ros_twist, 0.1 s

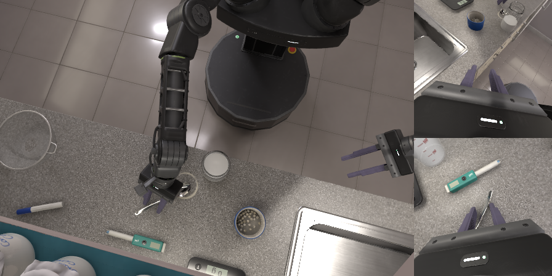R 829 -244 21, 51 -16 -84, -29 -96 0, 37. L 589 266 116, 33 -58 -74, -86 -50 1, 37. Camera 799 -90 968, -21 -5 -98, -25 97 0

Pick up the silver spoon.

right_twist: {linear: {x: -0.001, y: -0.001, z: -0.022}, angular: {x: 0.00, y: 0.00, z: 0.00}}
right_gripper: {position: 0.037}
left_twist: {linear: {x: 0.000, y: 0.000, z: 0.000}, angular: {x: 0.00, y: 0.00, z: 0.00}}
left_gripper: {position: 0.037}
